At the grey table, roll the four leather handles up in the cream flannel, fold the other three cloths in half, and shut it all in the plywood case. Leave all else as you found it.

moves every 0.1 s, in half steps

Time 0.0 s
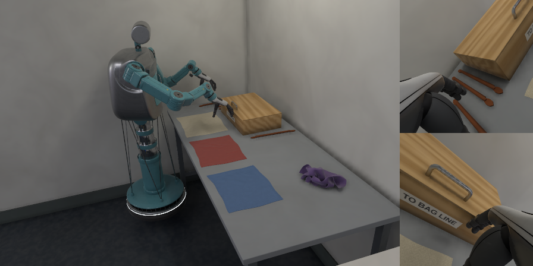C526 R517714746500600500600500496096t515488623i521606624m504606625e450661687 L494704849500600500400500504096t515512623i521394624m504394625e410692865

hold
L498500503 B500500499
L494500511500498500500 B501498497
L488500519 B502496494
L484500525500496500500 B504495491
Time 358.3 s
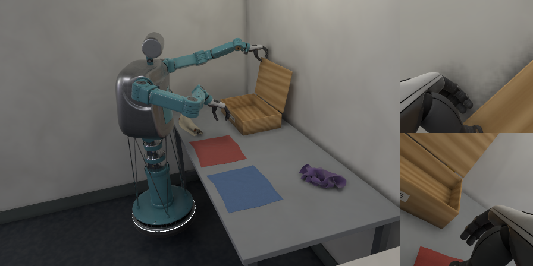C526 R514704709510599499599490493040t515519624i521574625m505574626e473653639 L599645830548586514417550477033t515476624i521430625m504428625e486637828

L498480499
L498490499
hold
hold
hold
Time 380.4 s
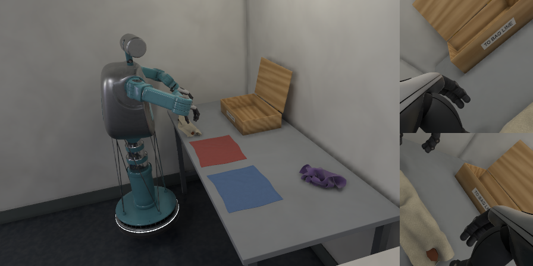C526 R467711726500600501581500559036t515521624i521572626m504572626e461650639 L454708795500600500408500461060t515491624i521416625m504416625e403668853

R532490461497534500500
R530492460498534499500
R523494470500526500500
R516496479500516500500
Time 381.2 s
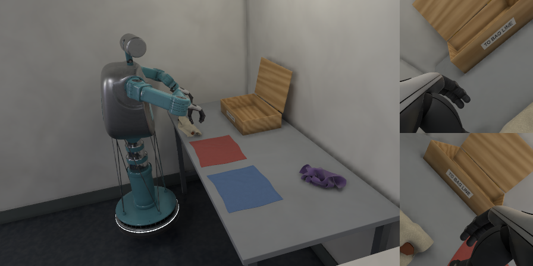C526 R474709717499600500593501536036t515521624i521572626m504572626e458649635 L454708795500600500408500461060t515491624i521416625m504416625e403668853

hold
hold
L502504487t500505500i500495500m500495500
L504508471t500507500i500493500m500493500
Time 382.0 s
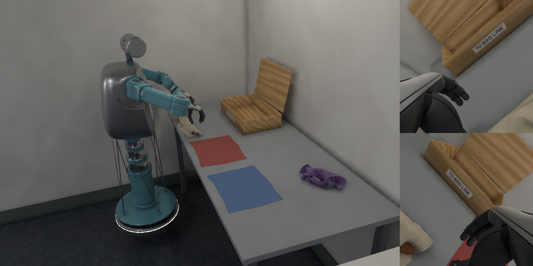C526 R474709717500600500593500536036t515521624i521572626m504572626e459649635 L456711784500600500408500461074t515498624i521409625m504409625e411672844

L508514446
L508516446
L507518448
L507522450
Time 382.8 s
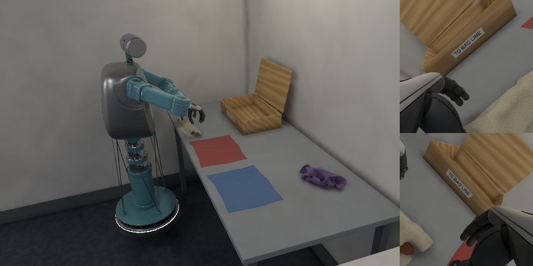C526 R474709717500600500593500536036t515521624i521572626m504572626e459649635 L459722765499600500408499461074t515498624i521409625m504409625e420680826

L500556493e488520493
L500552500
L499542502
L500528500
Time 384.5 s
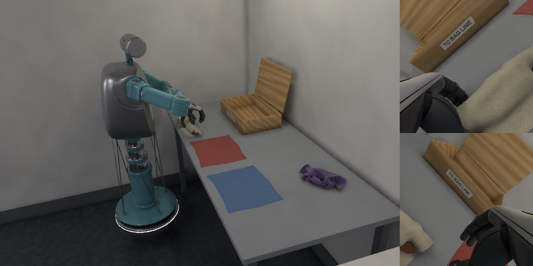C526 R474709717500600500593500536036t515521624i521572626m504572626e459649635 L458735763499600500408499461047t515484624i521423625m504422625e416685825

L497500498i500504500m500502500
L497500498t500496500i500504500m500503500
hold
L498500499t500498500
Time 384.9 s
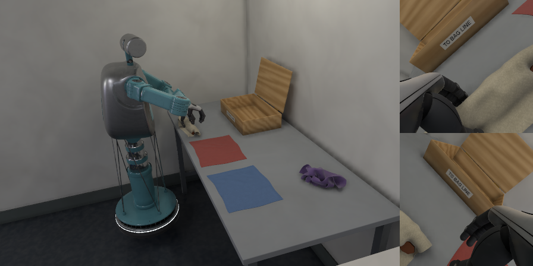C526 R474709717500600500593500536036t515521624i521572626m504572626e459649635 L457735763499600500408499461042t515481625i521425626m504425625e416685825

hold
Lm500501500
hold
hold
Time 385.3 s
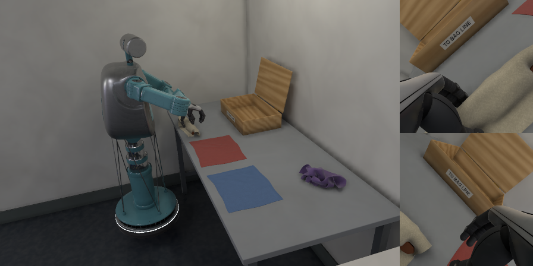C526 R474709717500600500593500536036t515521624i521572626m504572626e459649635 L457735763499600500408499461040t515481625i521426625m504426625e416685825

Lm500501500
hold
hold
hold
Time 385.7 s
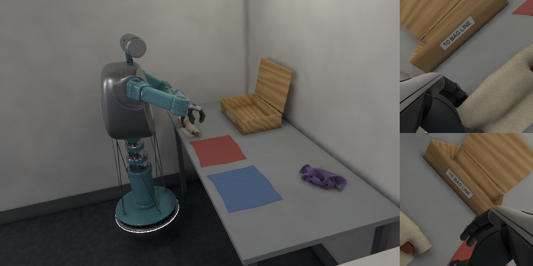C526 R474709717500600500593500536036t515521624i521572626m504572626e459649635 L457735763499600500408499461040t515481625i521427625m504426625e416685825

Lt500497500i500503500m500501500
Lt500495499i500504499m500502499
Lt500494499i500505499
Lt500494499m500502500
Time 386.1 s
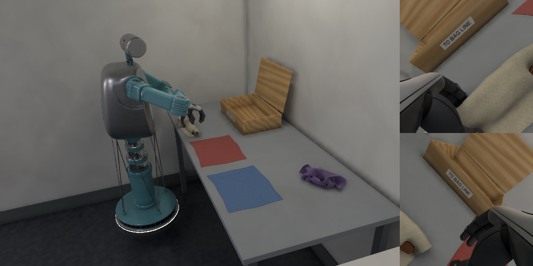C526 R474709717500600500593500536036t515521624i521572626m504572626e459649635 L457735763499600500408499461037t515480624i522428625m504428625e416685825

hold
hold
hold
hold
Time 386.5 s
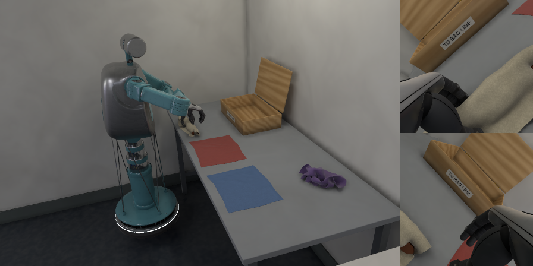C526 R474709717500600500593500536036t515521624i521572626m504572626e459649635 L457735763499600500408499461037t515480624i522428625m504428625e416685825

hold
hold
L500496500
L500492500
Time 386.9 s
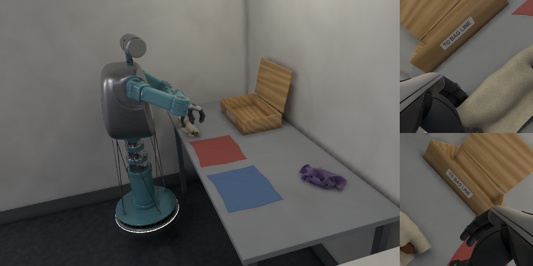C526 R474709717500600500593500536036t515521624i521572626m504572626e459649635 L457734763499600500408499461037t515480624i522428625m504428625e416685825

L500486500
L500482500i499504500
L500480500t500497500m500501500
L500478500t500498500i500503500m500502500
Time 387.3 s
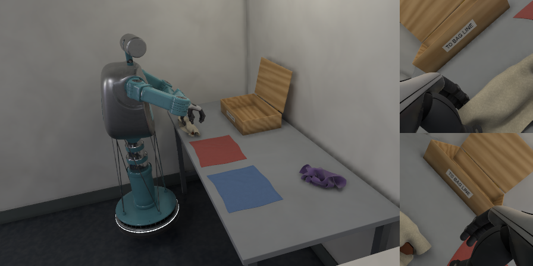C526 R474709717500600500593500536036t515521624i521572626m504572626e459649635 L457731763499600500408499461030t515475624i521432625m504429625e417684825

L500478500t500497500
L500480500i500502500m500503500e510488500
L500486500t500497500i500502500
L500490500i500502500m500502500
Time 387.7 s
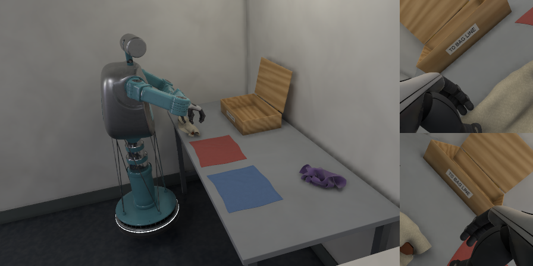C526 R474709717500600500593500536036t515521624i521572626m504572626e459649635 L457727763499600499408499461024t515472624i521435625m504432625e418682825

Lt500497500i500503500m500502500
Lt500500501i500500501
Lt500497500i500503500m500505500
Lt499497500i500504500
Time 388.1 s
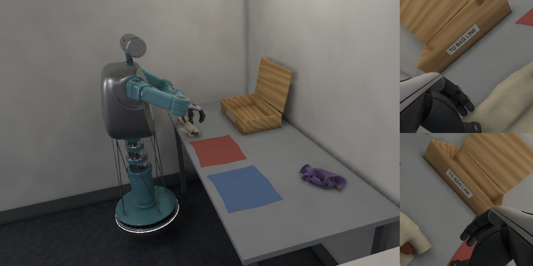C526 R474709717500600500593500536036t515521624i521572626m504572626e459649635 L457726763499600500408499461020t516470624i521436626m504434625e418682825

Lt500495500i500505500m500505500
Li500504500m500505500
Lt500496500i500505500m500505500
Lt500496500i500505500m500505500
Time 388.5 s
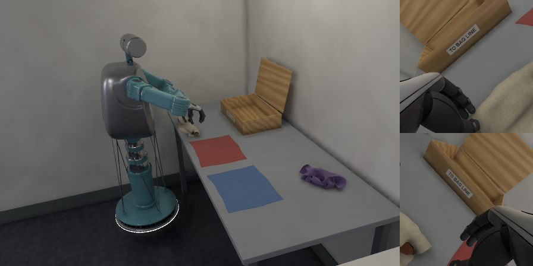C526 R474709717500600500593500536036t515521624i521572626m504572626e459649635 L457726763499600500408499461009t515466624i521442625m504441625e418682825

Lt500496500i500505500m500505500
Lt500496500i500505500m500505500
Lt500496500i500506500m500505500
Lt500496500i500506499m500505500
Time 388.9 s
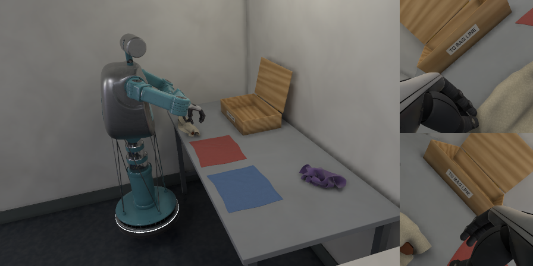C526 R474709717500600500593500536036t515521624i521572626m504572626e459649635 L457726763499600500408499461000t516461624i521448626m504447625e418682825

Lt500495500i500505499m500505500
Lt500494500i500504499m500505500
Lt500493500
Li499502499m500501499
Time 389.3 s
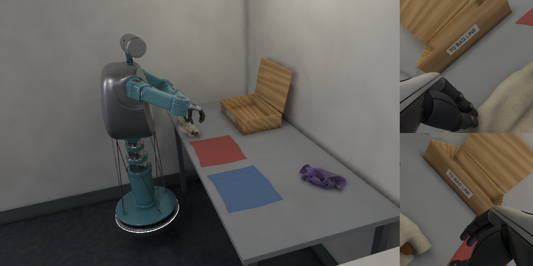C526 R474709717500600500593500536036t515521624i521572626m504572626e459649635 L457726763499600500408499461000t515459626i522450626m504452626e418682825

Lt500493497i499506498m500503498
Lt500495497i499503499m500500499
Lt500509500i501489502m499488501
L500498500t501524500i501472502m499469503
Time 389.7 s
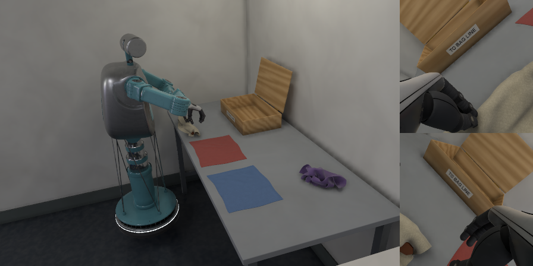C526 R474709717500600500593500536036t515521624i521572626m504572626e459649635 L457726763499600500408499461000t514460625i521449626m504450625e418682825

Lt501532500i501469501m500468501
Lt500525499i499474498m501480499
Li499486497m501488497
Lt500505499
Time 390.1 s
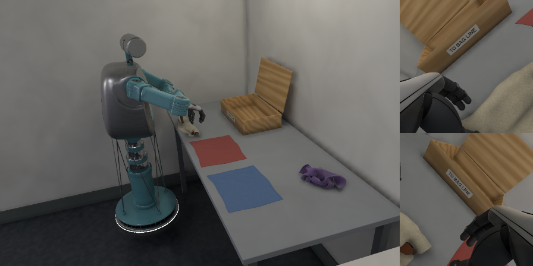C526 R474709717500600500593500536036t515521624i521572626m504572626e459649635 L457726763499600500408499461057t515490625i521417626m504419626e419682825

hold
hold
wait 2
L502500501
L502498501
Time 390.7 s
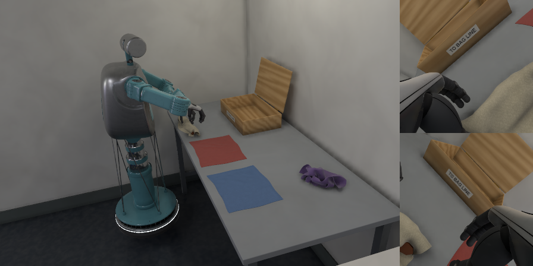C526 R474709717500600500593500536036t515521624i521572626m504572626e459649635 L457726763499600500408499461062t515492625i521415625m504415625e419682825

hold
hold
L502498501
hold
L502498501
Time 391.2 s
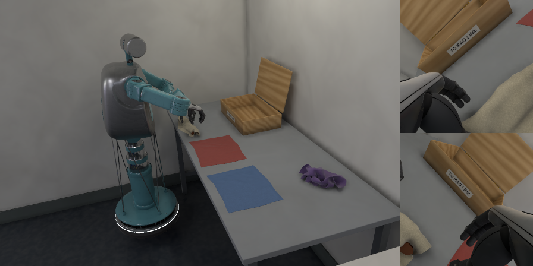C526 R474709717500600500593500536036t515521624i521572626m504572626e459649635 L457725763499600500408499461062t515492625i521415625m504415625e419682825

hold
L499498502
hold
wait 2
L500508500
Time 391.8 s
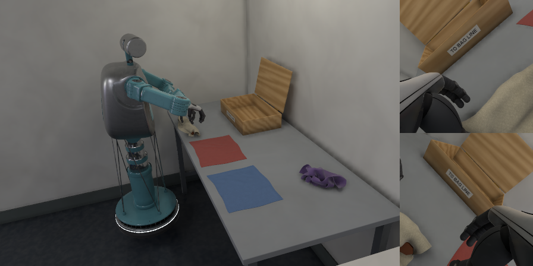C526 R474709717500600500593500536036t515521624i521572626m504572626e459649635 L457725764499600500408499461062t515492625i521415625m504415625e419682826

L500516500
L500524500
L500530500
L500532500
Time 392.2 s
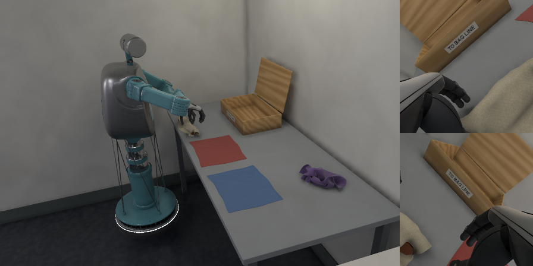C526 R474709717500600500593500536036t515521624i521572626m504572626e459649635 L457730763499600500408499461062t515492625i521415625m504415625e417683825

L500530500
L500522500
L500514500
L500508500
